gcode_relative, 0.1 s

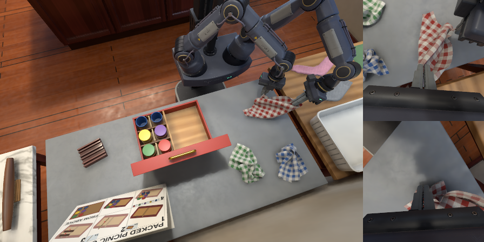R 394 141 868, 8 -6 -100, 58 81 0, 2. L 520 212 943, -1 -40 -92, -90 41 -16, 2. Base. Camera 759 -421 1730, -37 10 -93, 29 96 -2

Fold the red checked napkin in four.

T1 G91 G1 X1.8 Y-7.9 Z8.7 A0.2 B0.3 C2.5 S0.0
T2 G91 G1 X0.1 Y-2.2 Z7.5 A1.0 B-1.1 C-3.2 S0.3
